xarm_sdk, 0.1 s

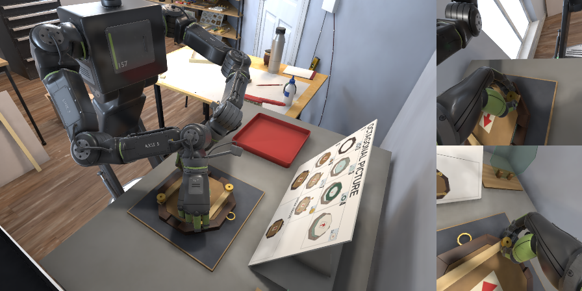R 599 -182 53, -1 0 -100, 69 -72 0, 17, tips 15 29 124, 24 62 126, 6 61 125, -10 40 65, -21 39 58. L 437 -62 54, 0 0 -100, 60 80 0, 16, tips 16 -31 124, 24 -62 125, 6 -62 125, -9 -40 64, -21 -40 57. Base. Camera 876 -457 632, -50 59 -64, 75 67 4
right.set_servo_cartesian([599.3, -181.6, 53.4, -179.8, 0.2, 43.7])
right.set_gripper_position(150)
right.move_thumb(14.8, 29.3, 124.0)
right.move_index(24.2, 61.8, 125.7)
right.move_middle(5.9, 60.7, 124.7)
right.move_ring(-10.2, 40.4, 64.5)
right.move_little(-21.2, 39.4, 57.9)
left.set_servo_cartesian([436.5, -61.9, 54.1, 180.0, -0.1, 142.9])
left.set_gripper_position(143)
left.move_thumb(15.5, -31.2, 123.9)
left.move_index(23.7, -62.5, 125.3)
left.move_middle(6.0, -62.4, 125.1)
left.move_ring(-9.5, -40.4, 63.7)
left.move_little(-20.9, -39.5, 57.4)
base.move(0.0, 0.0, 0.0)

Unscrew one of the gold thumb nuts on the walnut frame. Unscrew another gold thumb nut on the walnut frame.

right.set_servo_cartesian([599.2, -181.0, 52.9, -179.7, 0.0, 47.5])
right.set_gripper_position(17)
right.move_thumb(15.8, 38.9, 121.7)
right.move_index(23.0, 54.4, 123.8)
right.move_middle(5.8, 57.3, 123.1)
right.move_ring(-10.2, 40.4, 61.6)
right.move_little(-20.2, 39.3, 55.5)
left.set_servo_cartesian([435.9, -61.9, 53.5, 180.0, -0.2, 147.4])
left.set_gripper_position(10)
left.move_thumb(16.6, -47.0, 119.0)
left.move_index(22.4, -54.1, 122.5)
left.move_middle(5.8, -54.3, 122.0)
left.move_ring(-9.5, -40.4, 61.6)
left.move_little(-20.4, -39.9, 55.8)
base.move(-0.2, -0.1, 0.0)
